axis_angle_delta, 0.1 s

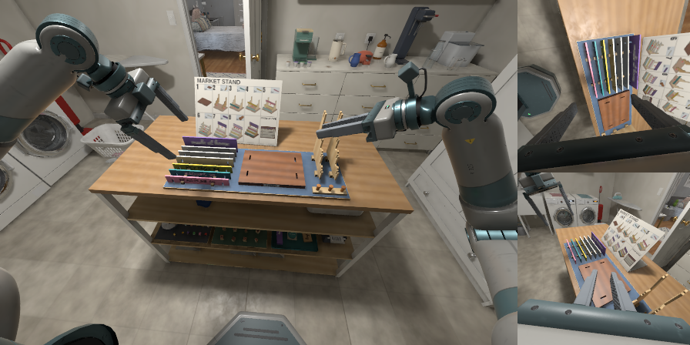R 593 -149 1113, 46 70 -54, 83 -55 -1, 32. L 566 277 1095, 30 -30 -90, 95 0 32, 128. Base. Head 4 45. Camera 136 6 1391, 70 5 -71, 7 -100 0

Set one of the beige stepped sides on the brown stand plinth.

right position: 2.5 -1.0 -1.7; rotation: -0.24 0.44 -0.86 12.1
left position: 0.0 0.0 -0.1; rotation: -0.23 0.47 -0.85 0.2
base: 0.0 0.0 0.0
